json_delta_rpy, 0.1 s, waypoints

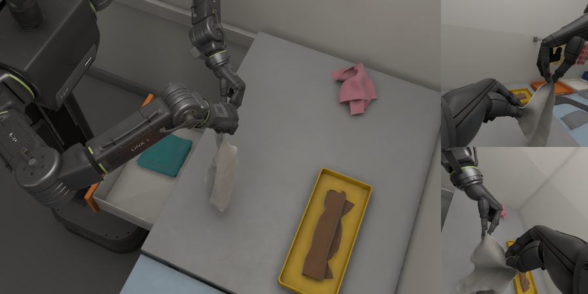R 572 -27 1216, -1 0 -100, 67 74 0, 0, tips 12 32 105, 20 41 105, 6 43 106, -9 36 47, -18 35 43. L 548 53 1163, 10 -73 -68, -99 -5 -9, 0, tips 12 -34 106, 21 -42 106, 5 -42 107, -9 -36 47, -18 -35 43. Base. Camera 806 -534 2172, -20 42 -88, 91 41 -1

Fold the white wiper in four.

{"right": {"position": {"x": 3.5, "y": -0.2, "z": 1.8}, "rotation": {"roll": -0.2, "pitch": -0.2, "yaw": -6.0}, "thumb": {"thumb_x": 1.8, "thumb_y": 12.5, "thumb_z": -4.0}, "index": {"index_x": -1.4, "index_y": -3.7, "index_z": -1.4}, "middle": {"middle_x": -1.6, "middle_y": -4.4, "middle_z": -3.0}, "ring": {"ring_x": -0.2, "ring_y": 0.2, "ring_z": -0.3}, "little": {"little_x": 0.4, "little_y": 0.0, "little_z": 0.0}}, "left": {"position": {"x": 9.4, "y": 7.7, "z": 29.2}, "rotation": {"roll": 14.0, "pitch": 0.4, "yaw": -0.2}, "thumb": {"thumb_x": 1.6, "thumb_y": -15.9, "thumb_z": -4.7}, "index": {"index_x": -3.1, "index_y": 6.2, "index_z": -2.7}, "middle": {"middle_x": -0.3, "middle_y": 8.8, "middle_z": -4.6}, "ring": {"ring_x": 0.8, "ring_y": 0.5, "ring_z": 0.4}, "little": {"little_x": 0.4, "little_y": 0.0, "little_z": 0.0}}, "base": {"forward": 0.2, "left": 0.0, "turn_left": 0.0}}
